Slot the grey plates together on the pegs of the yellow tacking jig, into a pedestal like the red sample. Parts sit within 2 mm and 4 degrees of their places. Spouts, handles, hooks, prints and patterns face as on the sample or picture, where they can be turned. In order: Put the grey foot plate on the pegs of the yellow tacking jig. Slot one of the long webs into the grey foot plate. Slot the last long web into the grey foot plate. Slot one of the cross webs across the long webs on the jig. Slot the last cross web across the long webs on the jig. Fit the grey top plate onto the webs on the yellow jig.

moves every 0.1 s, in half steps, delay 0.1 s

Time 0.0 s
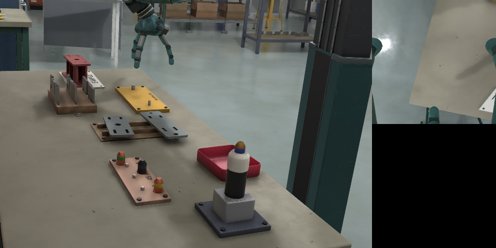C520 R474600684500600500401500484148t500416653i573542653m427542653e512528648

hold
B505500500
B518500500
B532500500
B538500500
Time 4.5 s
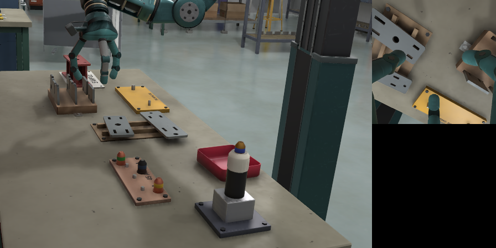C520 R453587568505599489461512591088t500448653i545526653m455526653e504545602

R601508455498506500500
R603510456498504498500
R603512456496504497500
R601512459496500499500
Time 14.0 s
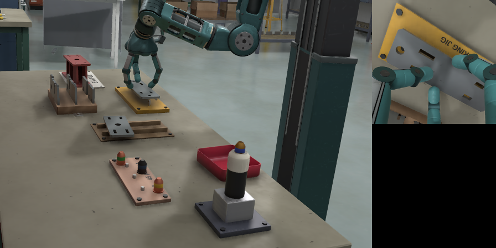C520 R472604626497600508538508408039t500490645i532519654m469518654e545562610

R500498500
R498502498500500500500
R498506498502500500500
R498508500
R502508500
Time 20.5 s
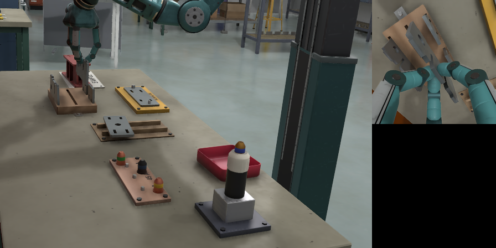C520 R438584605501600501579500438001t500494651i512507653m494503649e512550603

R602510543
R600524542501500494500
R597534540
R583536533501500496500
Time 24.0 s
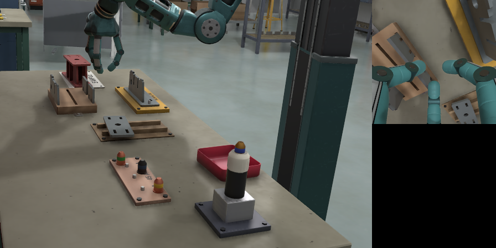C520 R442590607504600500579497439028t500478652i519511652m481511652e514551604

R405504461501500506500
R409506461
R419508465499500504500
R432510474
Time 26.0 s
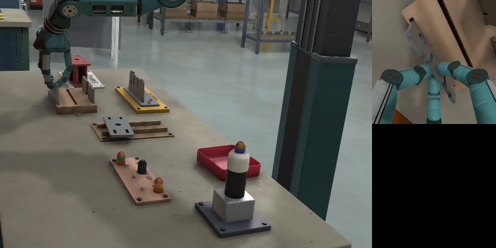C520 R414601595500600500579500439008t500490653i513507653m490506653e492531597

Rt500505498i493496497m505497497
Rt500511493i482490490m514492490
Rt500518487i473485482m522487481
Rt500520486i472484480m524486480
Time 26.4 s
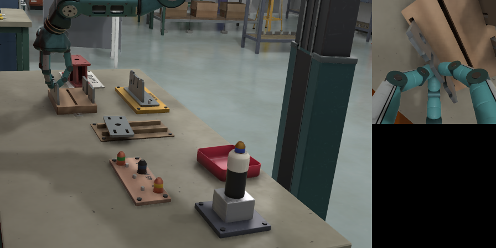C520 R414601595500600500579500439002t500493652i512507653m494504652e492531597

hold
Rt500519488m523487482
hold
hold
R498496500
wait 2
R498474500
R504452503
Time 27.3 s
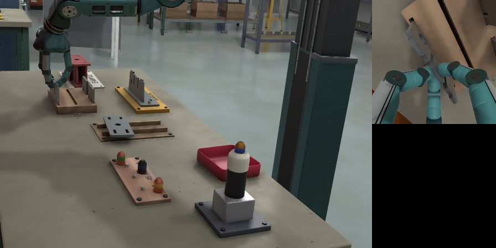C520 R414601595500600500579500439001t500494651i512507652m494503651e492532597

R527442511
R555442522
R576444530500500498500
R581444533
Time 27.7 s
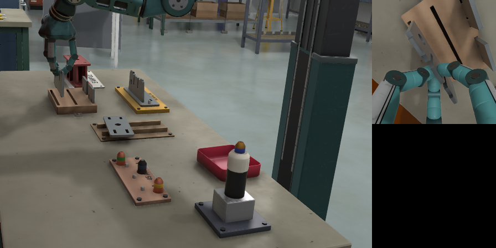C520 R421590598499600500579500439001t500494651i512507652m494503651e501542600

R587450536503500496500
R587454536
R589460536501500496500
R591464537501500496500
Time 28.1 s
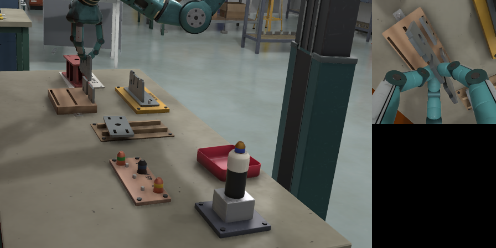C520 R437581604500600501579500438001t500494651i512507652m494503651e510549603

R593472539501500494500
R595480539
R595496539
R593514539503500496500
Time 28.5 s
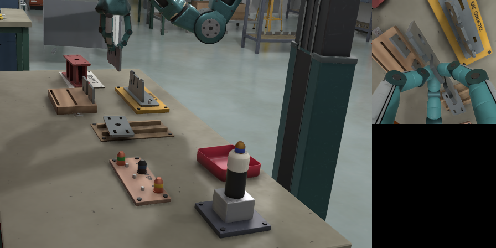C520 R456575612502600501579499439001t500494651i512507652m494503651e522556606

R581538533
R566560526501500496500
R544570518501500496500
R525570510
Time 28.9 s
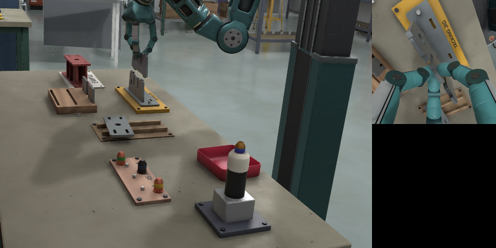C520 R474584619504600502579498439001t500494651i512507652m494503651e543562610

R509556504
R502540500
R500520500
hold
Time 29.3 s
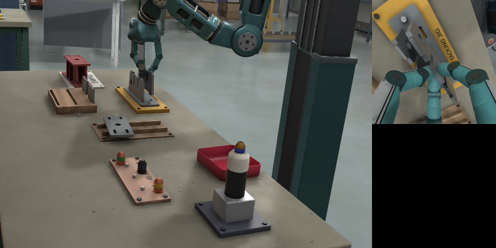C520 R476596620505600502579497438001t500494651i512507652m494503651e548563610

hold
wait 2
R500498500
hold
hold
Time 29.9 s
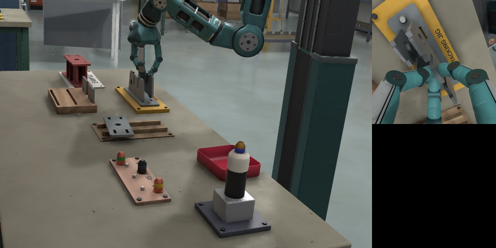C520 R476596620505600502579497439001t500494651i512507652m494503651e549563610

R504506501
R506512501
R504512501
R500508502
R500508502
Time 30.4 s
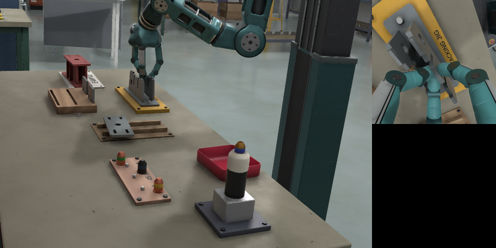C520 R477598621505600502579497438001t500494651i512507652m494503651e550563610

R500508500
hold
hold
Rt500518488
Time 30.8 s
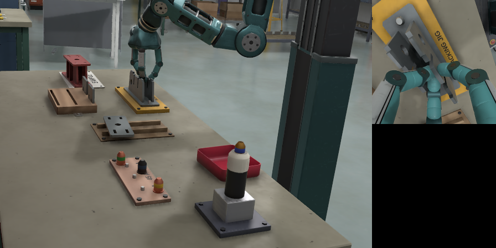C520 R477599621505600502579497438001t500494651i512507652m494503651e550563610

Rt500512492i479488486m515491488
R500500500t500499498i493496495m502499497
R502494500t500490501i502501500m492505502
R502478500t500488501i504502500m490506502
R502462500t500489502m490506502
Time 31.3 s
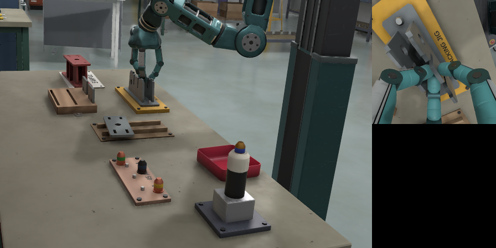C520 R477599621505600502579497439009t500488651i513508652m491505651e550563610

R500470500t500495501
Rt500500501m498501500
Rt500501500m501500500
R500500500500498500500
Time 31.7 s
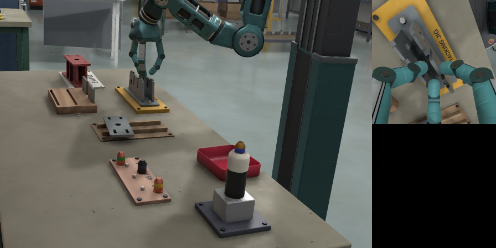C520 R477594621505600502579497438021t500481653i516509652m483510652e549563610

hold
R502500500500500500500
hold
R500490500e500490500
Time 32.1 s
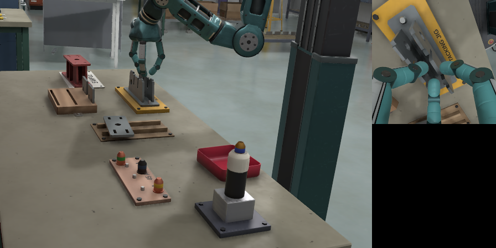C520 R477594621505600502579497439020t500482653i516509652m484509652e549563610

R500472500e500472500
R498458500e500458500
R500454500e500454500
R500458500e500456500
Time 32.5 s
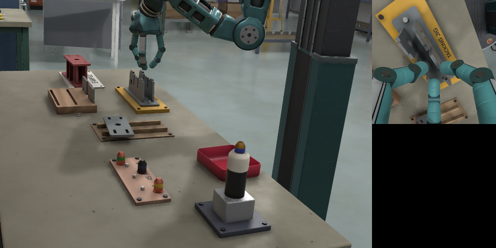C520 R477587621505600502579498439020t500482653i516509652m484509652e549558610

R500468500e502466500
R500486500
hold
hold
